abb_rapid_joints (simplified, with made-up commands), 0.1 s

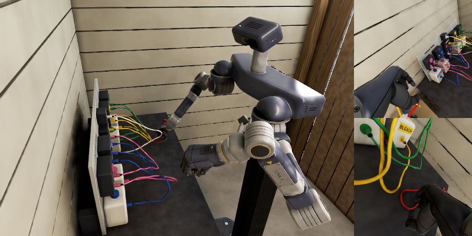R joints 88 68 -137 86 15 -53 118, 336 -506 22, 0 0 -100, 39 -92 0, 12, tips 17 28 106, 18 66 107, 6 44 73, -10 40 65, -21 39 59. L joints 82 76 -39 100 103 -95 -5, 407 342 511, 12 -25 -96, -88 43 -22, 12, tips 15 -28 124, 16 -66 125, 6 -44 75, -10 -40 66, -21 -39 59. Torso joints 731. Base. Camera 598 864 1014, -22 -83 -51, -97 24 2
T_ROB_R: MoveAbsJ [88.4,68.4,-137.0,86.3,14.9,-53.5,118.3], v10, fine, tool0;
T_ROB_R: g_MoveTo 11.5;
T_ROB_R: Set_thumb [17.2,28.3,105.5];
T_ROB_R: Set_index [17.8,66.2,106.7];
T_ROB_R: Set_middle [6.2,43.5,73.3];
T_ROB_R: Set_ring [-9.8,40.4,65.2];
T_ROB_R: Set_little [-21.4,39.2,59.0];
T_ROB_L: MoveAbsJ [81.6,76.2,-38.6,99.7,102.7,-95.1,-5.2], v10, fine, tool0;
T_ROB_L: g_MoveTo 12.4;
T_ROB_L: Set_thumb [14.5,-27.6,124.2];
T_ROB_L: Set_index [15.5,-66.1,125.3];
T_ROB_L: Set_middle [6.4,-43.9,74.8];
T_ROB_L: Set_ring [-9.9,-39.9,66.1];
T_ROB_L: Set_little [-21.3,-39.3,59.4];
Set_torso [730.9];
Set_base [0.0,0.0,0.0];

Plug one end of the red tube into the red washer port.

T_ROB_R: MoveAbsJ [86.3,65.2,-135.2,83.0,15.8,-55.9,119.4], v150, fine, tool0;
T_ROB_R: g_MoveTo 9.0;
T_ROB_R: Set_thumb [17.2,30.3,105.5];
T_ROB_R: Set_index [17.4,64.0,106.9];
T_ROB_R: Set_middle [6.2,43.5,70.3];
T_ROB_R: Set_ring [-9.9,40.4,62.2];
T_ROB_R: Set_little [-20.4,39.2,56.0];
T_ROB_L: MoveAbsJ [81.7,76.2,-38.5,99.8,102.8,-95.2,-5.2], v10, fine, tool0;
T_ROB_L: g_MoveTo 12.3;
T_ROB_L: Set_thumb [14.7,-28.0,124.2];
T_ROB_L: Set_index [15.4,-66.1,125.3];
T_ROB_L: Set_middle [6.3,-43.9,74.7];
T_ROB_L: Set_ring [-10.0,-39.9,65.5];
T_ROB_L: Set_little [-20.7,-39.3,58.6];
Set_base [0.1,0.0,0.0];
